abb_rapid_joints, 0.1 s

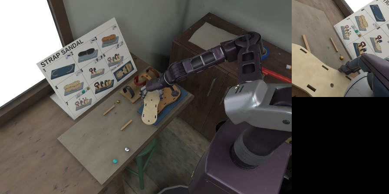R joints 89 78 -119 117 53 -29 35, 430 -265 86, 0 3 -100, 91 42 1, 73, tips 13 -2 105, 20 82 106, 5 86 105, -9 35 47, -18 35 43. Torso joints 732. Base. Camera 137 290 960, 30 -50 -81, -84 -54 3
MoveAbsJ [88.8,77.5,-119.3,117.3,52.7,-28.5,35.1], vmax, fine, tool0;
g_MoveTo 73.2;
Set_thumb [12.9,-1.8,104.6];
Set_index [20.2,82.2,106.5];
Set_middle [5.1,85.8,105.2];
Set_ring [-8.8,35.2,47.2];
Set_little [-18.4,35.2,42.6];
Set_torso [732.0];
Set_base [0.0,0.0,0.0];

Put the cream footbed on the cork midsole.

MoveAbsJ [84.5,81.4,-116.4,120.3,40.5,-33.1,51.2], vmax, fine, tool0;
g_MoveTo 58.6;
Set_thumb [13.5,20.1,105.2];
Set_index [19.6,75.3,108.1];
Set_middle [5.1,74.0,105.9];
Set_ring [-9.0,35.3,47.2];
Set_little [-18.0,35.3,42.4];
